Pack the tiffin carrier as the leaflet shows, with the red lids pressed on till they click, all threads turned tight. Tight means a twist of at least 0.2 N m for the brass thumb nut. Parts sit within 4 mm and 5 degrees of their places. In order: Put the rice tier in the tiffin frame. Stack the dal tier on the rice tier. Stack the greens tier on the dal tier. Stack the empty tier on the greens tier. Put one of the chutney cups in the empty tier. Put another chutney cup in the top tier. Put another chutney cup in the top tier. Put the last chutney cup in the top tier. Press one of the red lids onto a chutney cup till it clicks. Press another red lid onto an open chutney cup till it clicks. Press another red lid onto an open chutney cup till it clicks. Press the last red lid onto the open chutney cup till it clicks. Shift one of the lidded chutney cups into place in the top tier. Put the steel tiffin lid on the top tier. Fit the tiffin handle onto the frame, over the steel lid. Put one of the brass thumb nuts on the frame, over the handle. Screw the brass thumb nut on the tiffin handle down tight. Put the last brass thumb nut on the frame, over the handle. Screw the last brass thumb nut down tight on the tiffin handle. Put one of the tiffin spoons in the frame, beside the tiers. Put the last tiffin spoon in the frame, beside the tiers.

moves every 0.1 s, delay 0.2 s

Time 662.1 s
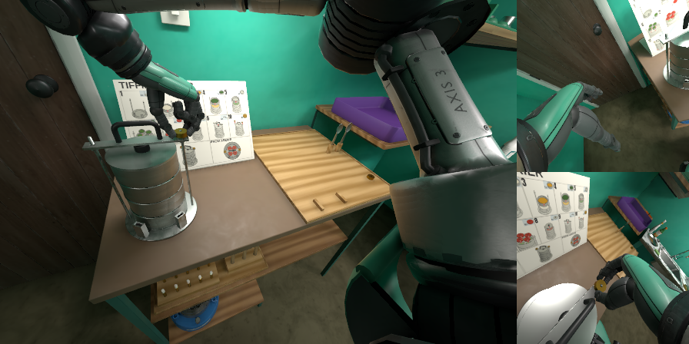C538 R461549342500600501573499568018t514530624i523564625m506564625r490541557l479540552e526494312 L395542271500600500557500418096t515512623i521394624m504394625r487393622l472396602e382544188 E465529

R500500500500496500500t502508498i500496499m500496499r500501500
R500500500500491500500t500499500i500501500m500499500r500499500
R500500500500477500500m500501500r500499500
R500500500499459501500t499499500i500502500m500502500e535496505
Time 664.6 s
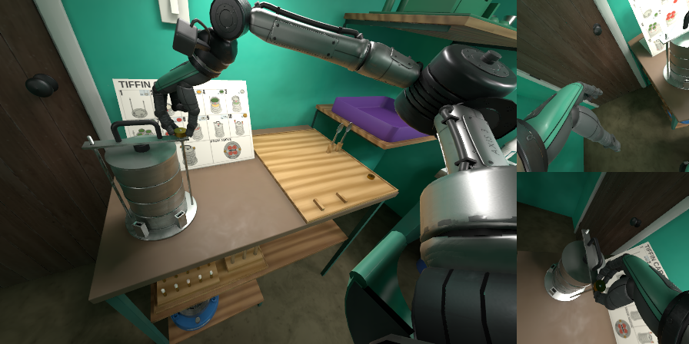C538 R461549342499600500404499528021t514529624i524564626m507565626r490540566l479539559e568513322 L395541270500600500557500418096t515512623i521394624m504394625r487393622l472396602e382544188 E465529

R500501499500554499500t504527490i498485495m499484494e475471493
R500500500500556499500m500485493r500500497l501500497
R499500500500556499500t503526490i498485495m500485493r500500497
R499500500500556499500l501501498e450476490
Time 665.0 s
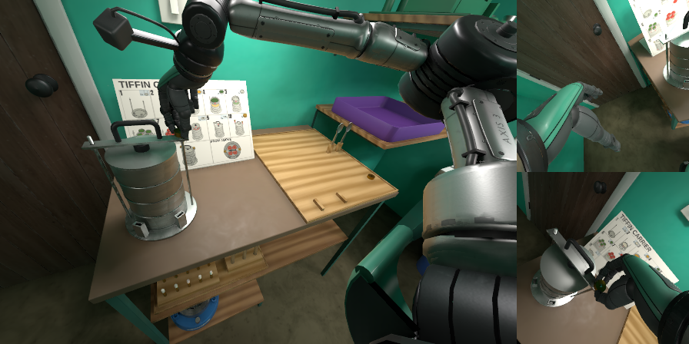C538 R461549342500600499439500579018t515531624i524563626m506564626r490540564l479539558e562504319 L395541270500600500557500418096t515512623i521394624m504394625r487393622l472396602e382544188 E465529

R499500500500557499500r500500497l500500498
R499500500500557498500i496487495m499486494l500500498
R499500500500556498500t505527489r500500497l500500498e447499490
R499500500500547499500
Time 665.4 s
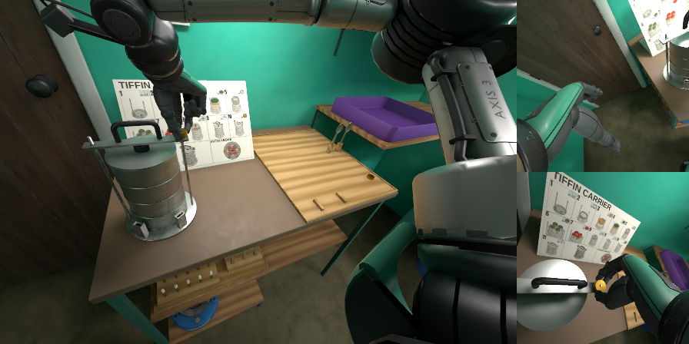C538 R461549342499600499518501598017t514531624i525561625m507563625r490540561l479540555e542495316 L395542271500600500557500418096t515512623i521394624m504394625r487393622l472396602e382544188 E465529

R499500500500526499500r500501498l500501498
hold
hold
Rt505525491i498487496r499501499l500501499
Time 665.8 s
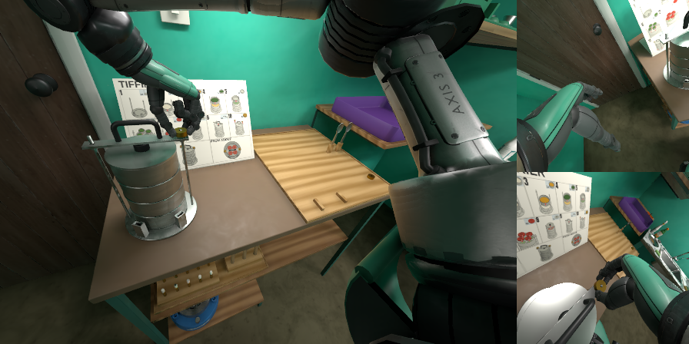C538 R461549342500600500574500567017t513531624i524562625m506564626r491541558l479540552e525495312 L395541270500600500557500418096t515512623i521394624m504394625r487393622l472396602e382544188 E465529

R500500500500497501500t503514496i499493498m500492497r500501499
R500500500500493501500t500502500i500499500m500498500r500499500l500500501
R500500500500482500500t500499500i500501500m500501500r500499501l500499501
R500501500500464500500t499499500i499501500m500502500e530495504
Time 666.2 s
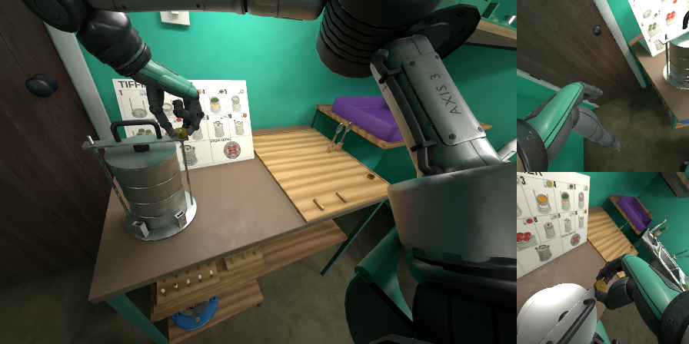C538 R461549342500600500573500569017t514531624i524563625m506564626r490542557l478541551e526495313 L395541270500600500557500418096t515512623i521394624m504394625r487393622l472396602e382544188 E465529

R501501500500450501500t500499499i499502499m500502499
R502500499500445501500t500498500i500503500m500502500e552504509
R502499499500444501500t500496500i500504500m500503500r500500502l501500502
R502499499500444501500i500503500l500500503
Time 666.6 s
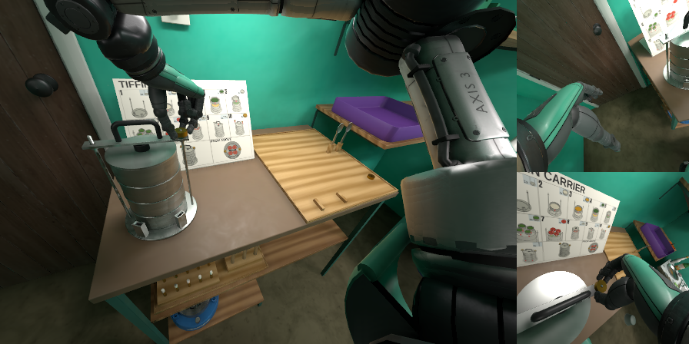C538 R461549342500600500533500594022t514528624i524564625m506566626r490541558l478540552e538494315 L395541270500600500557500418096t515512623i521394624m504394625r487393622l472396602e382544188 E465529

R501500500499444501500t501498500r500501504l500499503e548525508
R501499500499444501500i500501500r500500504
R501498500500444502500l500500502
R501499501500446502500l501500502e520526506
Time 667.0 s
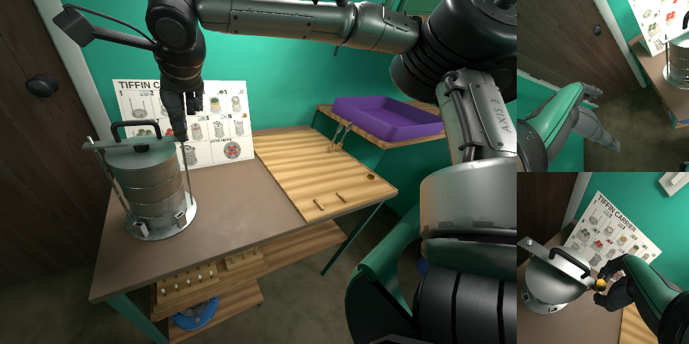C538 R461549342501600499452501588029t514525624i524568625m506569626r490541560l478540555e559502319 L395541270500600500557500418096t515512623i521394624m504394625r487393622l472396602e382544188 E465529

R501499502500453502500r500500502
R501499502499473502500r500500502l500500502
R500500501499491501500r500500502l500500502
Rr500500502
